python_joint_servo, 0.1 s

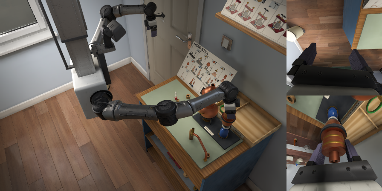R joints 108 40 -108 47 -85 83 -143, 696 -479 1095, 22 -14 -96, 52 85 0, 57. L joints 133 49 -116 91 117 -98 38, 516 325 1190, 0 0 -100, 0 -100 0, 94. Torso joints 278. Base. Camera 78 -1116 2115, 15 67 -73, 95 -30 -8
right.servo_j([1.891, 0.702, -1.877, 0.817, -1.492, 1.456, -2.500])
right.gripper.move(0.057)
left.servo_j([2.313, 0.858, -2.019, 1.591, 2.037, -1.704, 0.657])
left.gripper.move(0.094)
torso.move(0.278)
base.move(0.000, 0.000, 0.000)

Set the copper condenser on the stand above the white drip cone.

right.servo_j([1.891, 0.701, -1.877, 0.815, -1.492, 1.458, -2.501])
right.gripper.move(0.072)
